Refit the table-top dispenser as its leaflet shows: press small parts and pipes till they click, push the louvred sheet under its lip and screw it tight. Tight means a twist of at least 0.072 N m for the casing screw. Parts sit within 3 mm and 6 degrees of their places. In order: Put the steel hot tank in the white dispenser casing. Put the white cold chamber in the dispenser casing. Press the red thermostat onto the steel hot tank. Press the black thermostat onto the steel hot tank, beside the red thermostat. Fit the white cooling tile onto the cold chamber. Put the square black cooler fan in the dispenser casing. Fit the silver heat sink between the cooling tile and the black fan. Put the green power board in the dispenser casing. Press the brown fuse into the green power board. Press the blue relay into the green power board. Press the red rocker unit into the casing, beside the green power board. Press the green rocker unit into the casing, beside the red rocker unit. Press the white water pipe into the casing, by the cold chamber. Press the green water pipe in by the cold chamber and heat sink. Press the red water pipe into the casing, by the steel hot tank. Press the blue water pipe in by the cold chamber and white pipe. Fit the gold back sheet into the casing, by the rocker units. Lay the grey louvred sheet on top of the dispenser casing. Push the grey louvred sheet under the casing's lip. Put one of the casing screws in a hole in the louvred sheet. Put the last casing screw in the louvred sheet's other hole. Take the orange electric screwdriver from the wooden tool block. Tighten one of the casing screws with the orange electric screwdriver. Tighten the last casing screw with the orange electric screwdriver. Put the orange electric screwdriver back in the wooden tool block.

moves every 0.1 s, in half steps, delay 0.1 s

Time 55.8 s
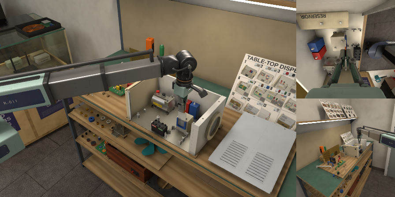C537 R536666457500600500436500423003e511611452

R502512501
R500512500
R500514500
R500514500
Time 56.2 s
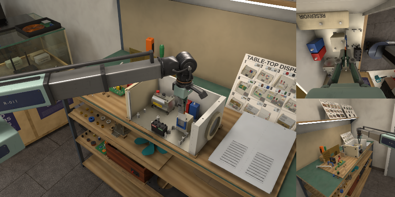C537 R536668457500600500436500423003e512613452

R500514500
R500514500
R500514500
R500514500
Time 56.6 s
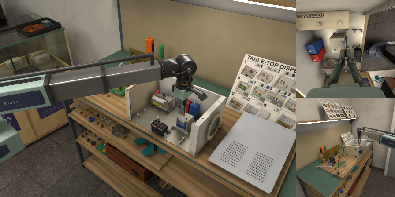C537 R536671457500600500436500423003e511615452

R500514500
R500514500
R500514500
R500514500
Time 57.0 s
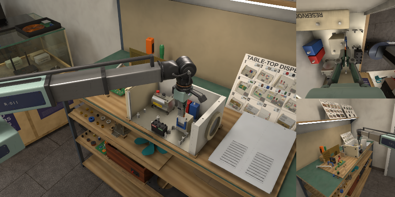C537 R536673457500600500436500423003e511617452

R500514500
R500514500
R500514500
R500514500
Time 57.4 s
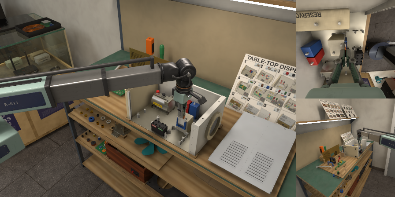C537 R536675457500600500436500423003e511619452

R500514500
R500512500
R500510500
R500508500
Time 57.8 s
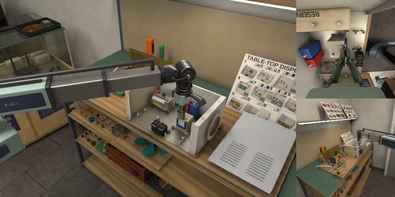C537 R536677457500600500436500423003e511621452

R500508500
R500508500
R500508500
R500500500
hold
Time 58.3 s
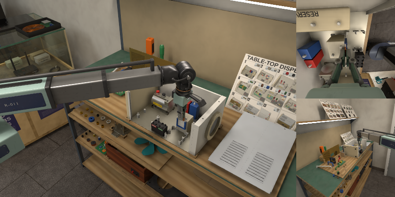C537 R536678457500600500436500423003e512622452

hold
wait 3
R500500500500500500510
R500500500500500500506
hold
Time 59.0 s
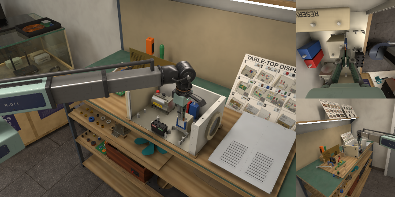C537 R536678457500600500436500423003e511621452

hold
hold
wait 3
R500482500
R499460502
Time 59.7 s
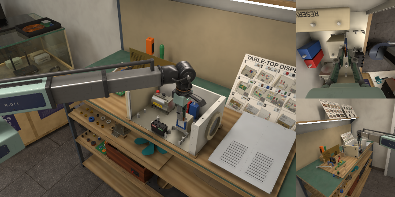C537 R536678457500600500436500423012e511621452

R496432507
R489414519500498500500
R474404543
R457402570
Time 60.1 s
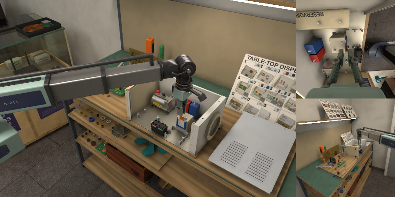C537 R535667458500600500436500423012e510610454

R438414601500498500500
R427434619
R419456633500498500500
R415474638500498500500
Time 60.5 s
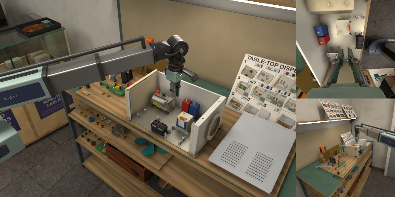C537 R527655471500600500437500422012e503601464

R413484642500496500500
R413490642500496500540
R413494642501496503540
R413496642501498503540
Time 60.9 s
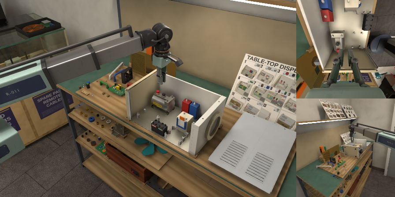C537 R513651494501600500438500421013e490598484

R415498643502498501540
R414498644500496500540
R412496643500496500529
R412496643
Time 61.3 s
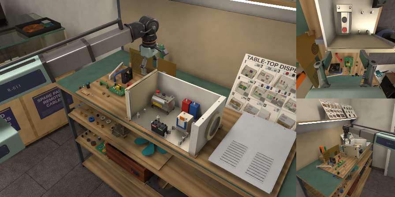C537 R499651517500600500439500420091e478598504

R413496642502496501500
R413498642
R413506642
R414520640502498501500
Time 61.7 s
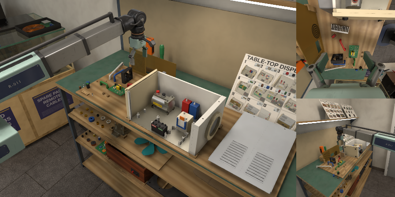C537 R484650543500600499441500419096e463597530

R418542635500498500500
R424562625500496500500
R437582602
R452596578
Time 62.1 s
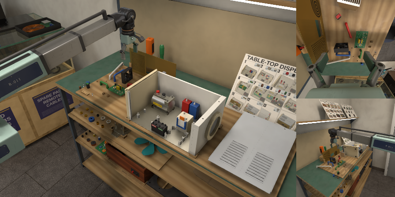C537 R470657565500600499442499418096e453604548

R470596549
R482588529
R492568514
R497550505
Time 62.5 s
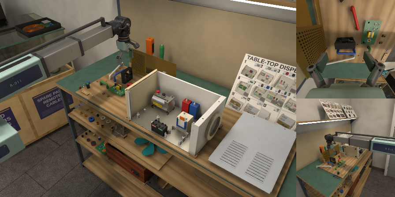C537 R465672573500600499443499418096e449617554

R499528502
hold
hold
hold
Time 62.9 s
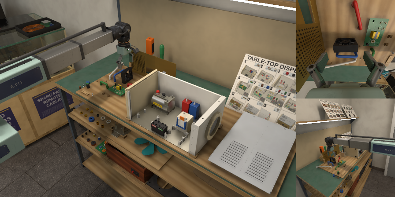C537 R465677573500600500443500418096e449620554

R502516497
R505530496
R505544496
R504546498
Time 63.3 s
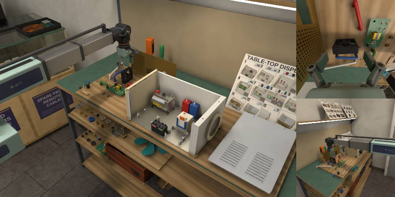C537 R465680573500600500443500418096e450624554

R503542499
R501534498
R500520500
hold
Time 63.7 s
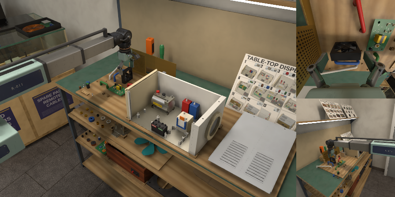C537 R466686573500600499443500418096e450629554

hold
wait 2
R500500500500500500472
hold
hold
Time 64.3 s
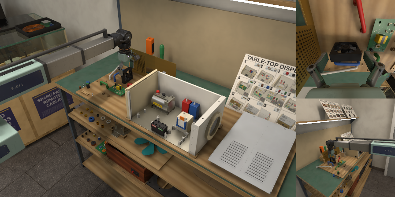C537 R466687573500600500443500418096e450629554

hold
hold
hold
R500492500
R500472500
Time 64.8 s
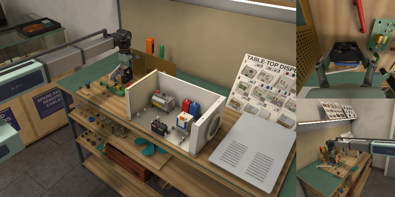C537 R466687573500600500443500418079e450629554

R500446500500498500500
R500418500500494500500
R501392498500488500500
R503370495500482500500
